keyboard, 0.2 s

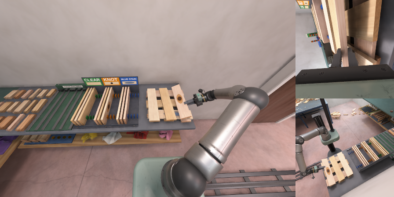R 313 640 516, -88 48 -2, 48 88 2, 15. Base. Camera 739, 0 74 67, 100 0 0

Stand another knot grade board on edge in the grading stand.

> a14 r23 s1 l8 x15
